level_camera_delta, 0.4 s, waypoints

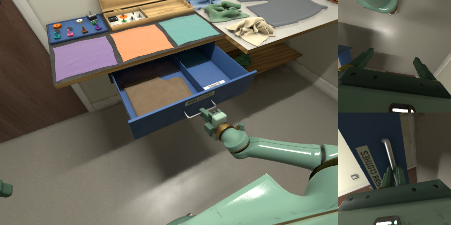R 143 555 396, -40 33 85, 15 94 -30, 12. L -348 314 28, 0 100 -1, -90 0 -43, 110. Base. Head -26 54. Camera 1246, 0 81 58, 100 0 0

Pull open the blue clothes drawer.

R516499466500500500496 L500500500 B500500500 E500500
